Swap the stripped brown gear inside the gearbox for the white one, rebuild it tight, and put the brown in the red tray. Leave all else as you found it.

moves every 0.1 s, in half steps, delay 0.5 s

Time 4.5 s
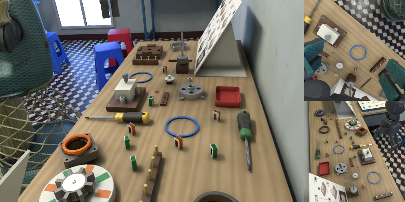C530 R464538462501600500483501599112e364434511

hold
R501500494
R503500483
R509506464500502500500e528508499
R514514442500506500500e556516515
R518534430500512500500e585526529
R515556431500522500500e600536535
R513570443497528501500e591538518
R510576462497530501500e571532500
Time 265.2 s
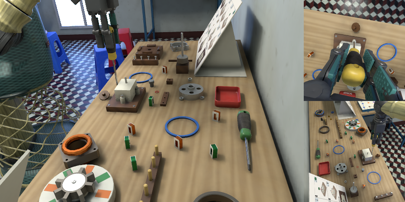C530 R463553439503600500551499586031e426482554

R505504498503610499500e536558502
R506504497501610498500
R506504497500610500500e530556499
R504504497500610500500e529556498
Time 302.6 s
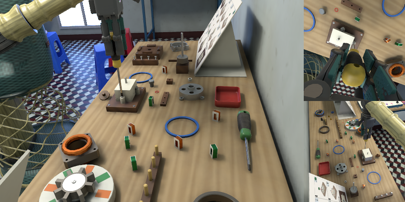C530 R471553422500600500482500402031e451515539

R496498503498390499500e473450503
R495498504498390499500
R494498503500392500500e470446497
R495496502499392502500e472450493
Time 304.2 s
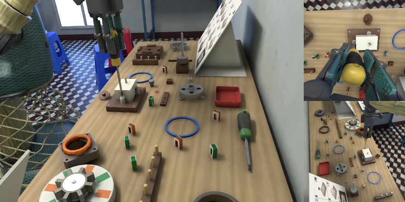C530 R468552422501600501529499596031e424470531

R503498499501384498500e440452439
R504498497501390498500
R503498499499428497500
R502498501
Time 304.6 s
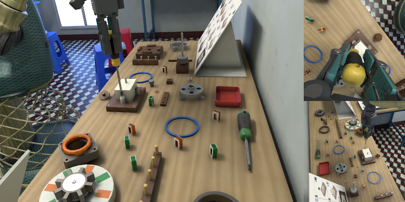C530 R468552421501600501447500585031e412458520

R501500503500496500500
hold
hold
R497498501
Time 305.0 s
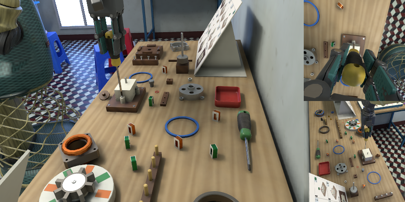C530 R469552420500600501402500520031e401449508

R498498503500502500500
R498506503500506500500
R497516501500516500500e517510511
R497514501500550500500e536524534
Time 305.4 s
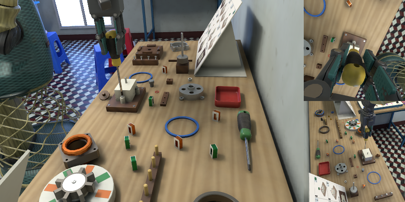C530 R469552420501600501401501515031e400449507

R495508504501586503500e554538555
R497508505501606503500e564548565
R497508505501610503500e566554566
R499506506498612503500e565560564
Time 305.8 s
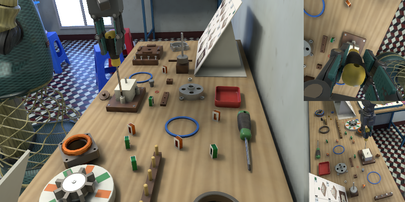C530 R469553421501600501402501518031e401450508

R499506506500612504500e561562559
R501506507500612504500
R501506507498612503500e557566550
R501506507501612503500e557570545
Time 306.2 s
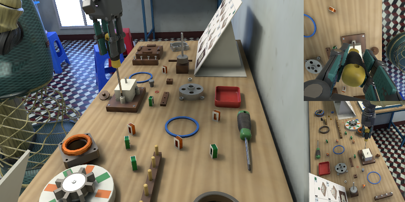C530 R468553421502600502432500573031e412458520

R502506508501606503500
R502506505501570503500
R501506503501530503500
R499506502502508501500e511512501
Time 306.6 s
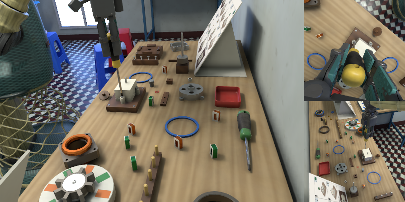C530 R468553422502600501507499600031e424470531

Re509508500
hold
R500506500502506501500
R502506501502536501500
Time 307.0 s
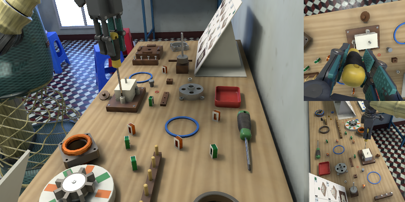C530 R468554423502600500563499578031e430478536

R503506504502572501500e527540513
R504506505502590501500e536554518
R505506503502594501500
R503506502502596501500e534554512
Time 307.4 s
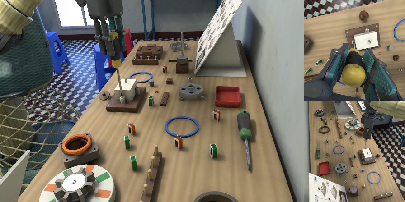C530 R468554424502600499564499577031e431479537

R503506502500592500500
R503506502500562500500e521538507
R502506501500528500500
hold
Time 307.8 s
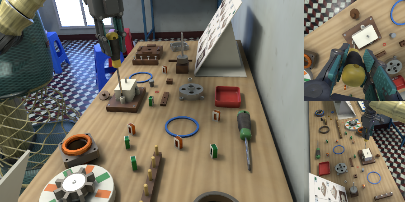C530 R469554424502600500593499537031e436487539

hold
R500504500500490500500
R500502500500478500500
R498492499501480498500
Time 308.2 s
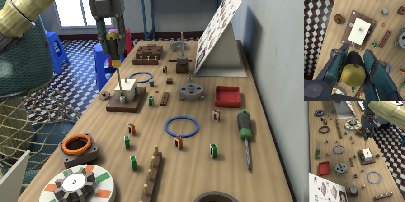C530 R469554424501600499599499488031e440494541

R499484502e495490497
R499480502500490500500e496492500
R499480502500480500500e492486498
R497474501500464500500e482472495
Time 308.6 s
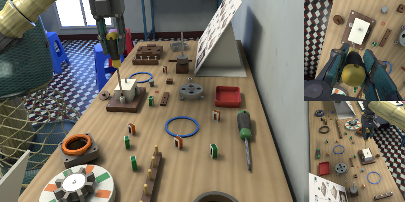C530 R469554424501600499600499493031e440493541

R497468501500448500500e474460493
R502472505500434500500e472458493
R507482508500426500500e469458494
R512494511500412500500e465456492
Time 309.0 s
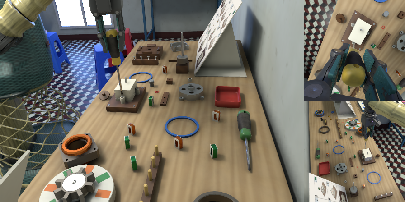C530 R469551424502600500600498503031e438490540

R515498515500400500500e462452490
R515498518498392499500e458448488
R517498519498390499500e456448485
R517498519500388500500e454450479
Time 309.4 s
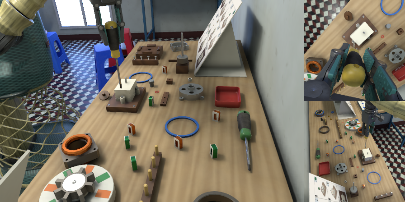C530 R469545425502600500590498544031e432482539

R518498517500388500500e455450473
R518498517501390498500e453450469
R517498519501392498500e452452467
R515498518501398498500e453456465
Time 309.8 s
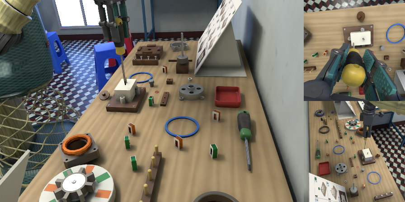C530 R473545428501600500536499593031e424471536

R513500514501408498500e459462463
R509508509501424498500e467470465
R506516506500438500500e475478466
R503522502498448499500e482484470
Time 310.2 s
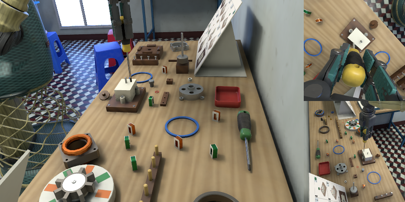C530 R477545431500600501455500589031e414461530

R503522499500456500500e488488473
R500518500500470500500e492492477
R500510500500482500500e494494485
R499504502501492498500e497496494
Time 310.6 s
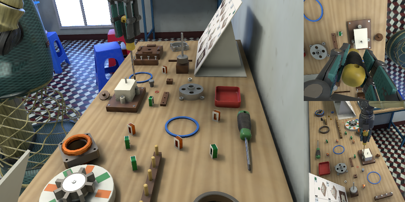C530 R479546434500600501411500545031e407454522

hold
R500498500500500500500
R500498500
R500500500
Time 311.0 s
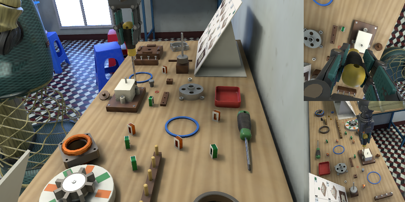C530 R480551434500600500402500518031e405452517

R500510500500506500500
R500518500502518501500
R497514501502554501500e529524530
R495510502500594500500e544540556
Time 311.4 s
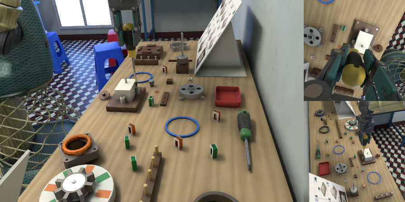C530 R480551434500600501401500515031e405452517

R495508504499612502500e553550569
R497508505498616503500e555556569
R499508506498616503500e553560566
R499508506499616502500e553564561
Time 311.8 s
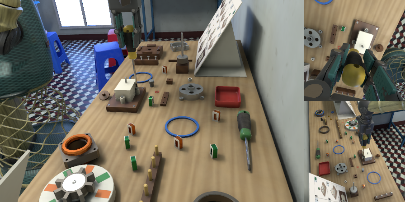C530 R480552434500600502403500526031e408454519

R501508507499616502500e551566556
R502508508498616503500e549566552
R502508508499616502500e545568546
R503508506501616503500e545566539
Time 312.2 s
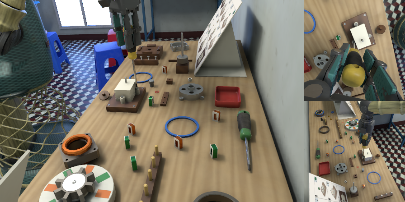C530 R479553434502600502453499588031e417464532

R504508505501614503500e542564532
R506508506502612501500e537562528
R507508504500610500500e535562524
R507508504500610500500e533560518
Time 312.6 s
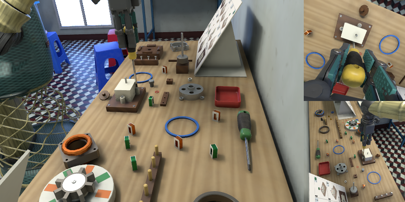C530 R479553436503600501536498593031e427477543

R506508501500610500500e532556513
R507506499500610500500e531556510
R508506498500612500500e531556506
R506506497500612500500
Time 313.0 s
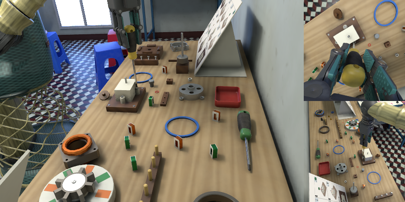C530 R479553436502600499593498536031e435490548

R504506497498610499500e525552505
R502506497498610499500
R503506495498610499500e525554500
R501506494498610499500
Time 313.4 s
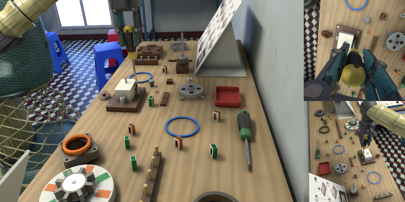C530 R481553437501600499590499457031e441501550

R502506497497590501500e517540498
R501506498497548501500
hold
hold
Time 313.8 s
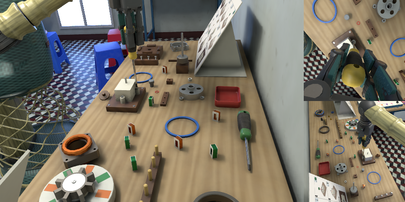C530 R481553436500600500530500405031e446510549

R500496500498494499500
R500488500498482499500
R501486503498446499500e491480504
R500490504498412499500e484468507
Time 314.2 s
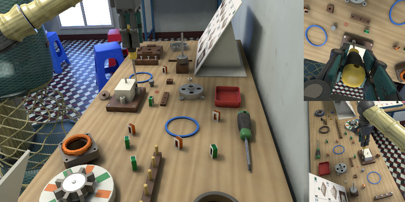C530 R482553435499600500479500402031e448515549

R501498507499394502500e480460507
R499498506500392500500e476456505
R497498505500392500500
R495498504500390500500e474452502
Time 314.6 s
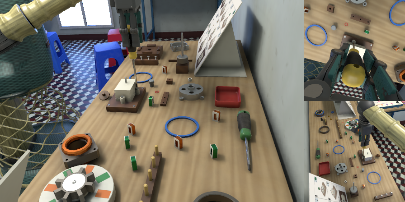C530 R482552435500600499490499401031e447512549

R495498504498390499500
R495498502498390499500e472452496
R493496501500390500500
R494498499500392500500e471448486
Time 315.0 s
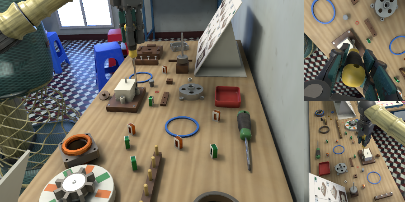C530 R482551436501600499562499422031e442503550

R496498500500392500500
R496500500498390499500e467448482
R495498497498390499500
R496498495500388500500e464444471
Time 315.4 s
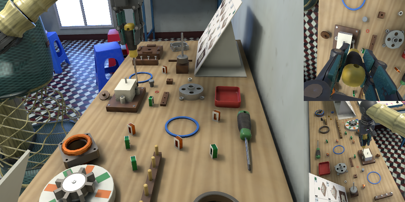C530 R480551437502600499600498493031e436492549

R496498495500386500500
R497498496498386499500e460444462
R498496495498386499500e459446459
R498498495500384500500e456446451
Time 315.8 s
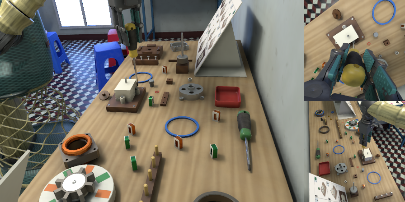C530 R480551436503600500574498568031e429480544

R500500496500384500500
R502500497500386500500e451448443
R502498497500386500500e452452442
R504498497501386498500e451454436
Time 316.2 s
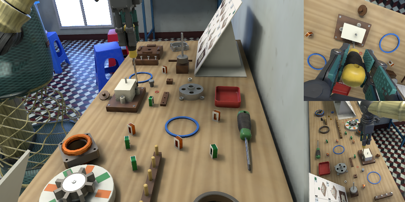C530 R479551435502600501498499600031e420468536

R503498499501408498500
R500498500501452498500
hold
hold
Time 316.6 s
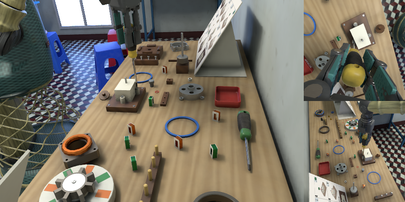C530 R479551434500600501423499563031e410457523

hold
R499508502500506500500
R499516502500518500500
R496512503499556502500e533526539
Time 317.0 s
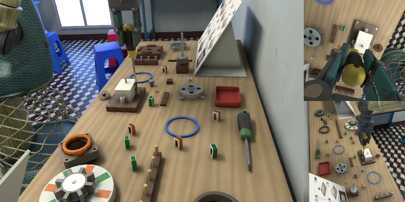C530 R480551434500600502401500515031e404452515

R495506504499594502500e547542563
R497506505499612502500e554552571
R497506505499616502500e555558569
R497506505499616502500
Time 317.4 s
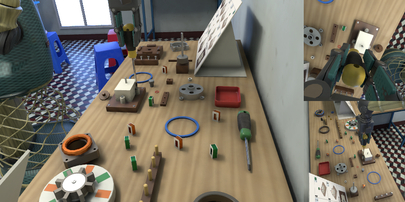C530 R480552434501600502402500518031e405452516

R499506506499616502500e551562560
R499506506501616503500
R501506507500616504500e552568551
R501506507501616503500e550570546
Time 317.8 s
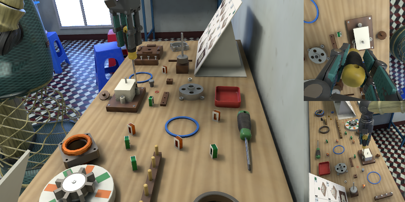C530 R479553434502600502435500576031e415461529

R503506506501616503500
R503506506501614503500e542564532
R504506505502612501500e542566528
R507506504502612501500
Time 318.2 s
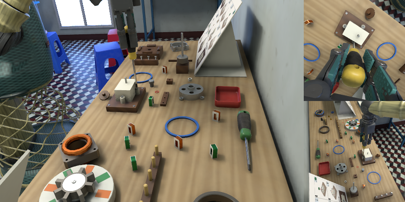C530 R479553435503600501515498599031e424473540

R508504502502612501500e534558517
R506504501500610500500e533558514
R506504501500610500500e531556510
R505504498500610500500e528554507
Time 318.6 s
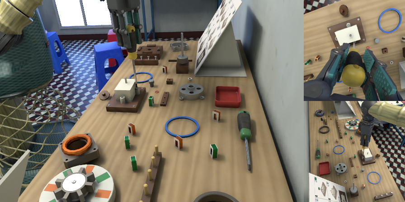C530 R479553436503600499584498555031e433487548

R505504496501612498500e528554504
R505504496500612500500
R505504496498610499500e525550500
R502504497498610499500
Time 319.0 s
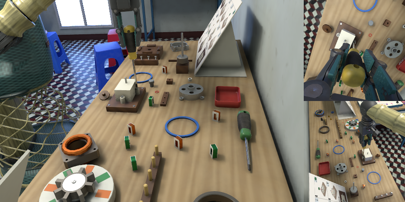C530 R480553437501600499597499476031e440498550

R501504494498612499500e523548496
R500500496500588500500
R501492498
R499486502498484499500e495494504
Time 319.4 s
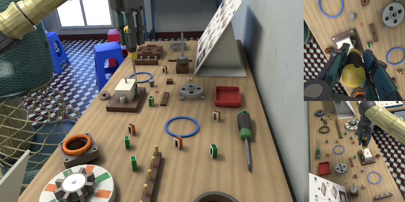C530 R481553436500600500549500413031e445508550

R498486503498432499500e487476507
R499494506498402499500e480462507
R499500506500392500500e477456508
R497498505500392500500e476456505
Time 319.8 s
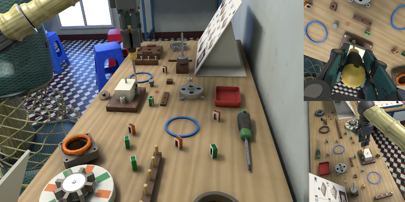C530 R482553435499600500483500402031e448514549

R498496503498392499500
R495498504498390499500e472452501
R495498504500390500500
R495500502499390502500e474452493
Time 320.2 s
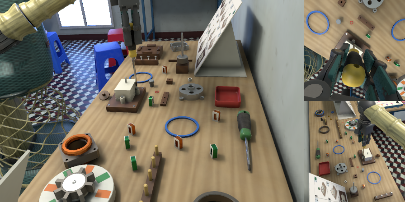C530 R482552436501600499534499406031e444507550

R496498500500392500500e474452490
R496498500500392500500
R494498499498390499500e466446483
R494496499498390499500
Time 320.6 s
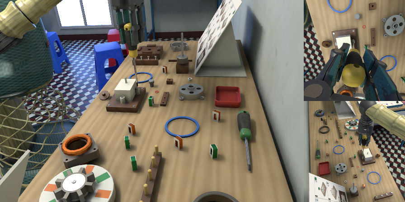C530 R481551437502600499592498461031e438496550

R496498500500390500500e464444473
R496498495500386500500e464444466
R497500494500386500500
R497498496500386500500e459442459
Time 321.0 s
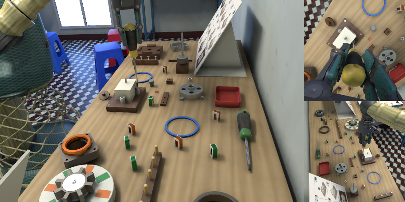C530 R480552436502600500592498540031e432485547

R497496496498386499500e458444456
R500498496499384497500e455446450
R500500496500386500500
R502498497500386500500e452450439
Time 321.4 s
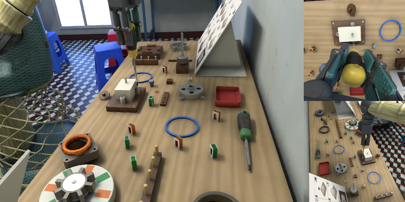C530 R479552436502600501531499595031e424473539

R504498497500386500500e451452436
R504498497501388498500e452456434
R503498499501424498500
R500498500501470498500
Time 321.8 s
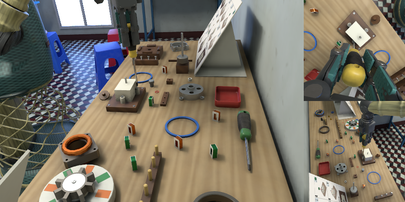C530 R479552434501600501449500586031e414461529

hold
hold
R497508501500506500500
R497516501500518500500
